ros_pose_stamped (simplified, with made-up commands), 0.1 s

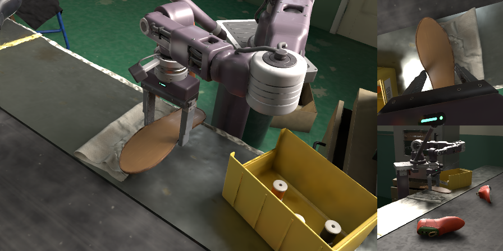R 164 -253 844, 1 1 -100, -79 -61 -1, 83. Camera 756 -446 1380, -71 29 -64, 29 95 11
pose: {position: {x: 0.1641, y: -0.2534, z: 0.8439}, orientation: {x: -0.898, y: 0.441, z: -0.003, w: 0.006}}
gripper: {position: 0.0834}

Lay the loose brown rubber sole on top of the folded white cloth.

pose: {position: {x: 0.1242, y: -0.2819, z: 0.8409}, orientation: {x: -0.894, y: 0.449, z: 0.002, w: 0.001}}
gripper: {position: 0.0548}
